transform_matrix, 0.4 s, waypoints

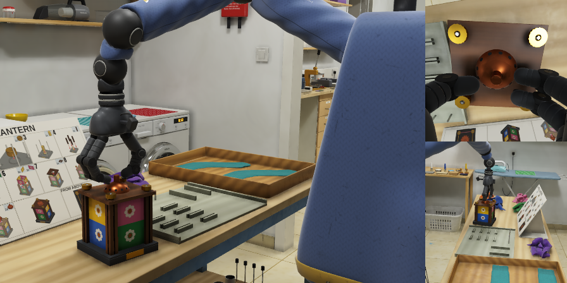R 661 133 176, -2 0 -100, 17 99 -1, 40, tips 0 -32 159, 15 31 160, -15 30 160. Camera -242 975 506, 58 -79 -19, -80 -59 2
matrix: -0.985 0.172 -0.024 0.661 0.172 0.985 -0.002 0.133 0.023 -0.006 -1.000 0.176; gripper: 0.040; thumb: 0.000 -0.032 0.159; index: 0.015 0.031 0.160; middle: -0.015 0.030 0.160

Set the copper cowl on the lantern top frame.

matrix: -0.985 0.172 -0.024 0.662 0.172 0.985 -0.002 0.124 0.023 -0.006 -1.000 0.248; index: 0.015 0.030 0.160
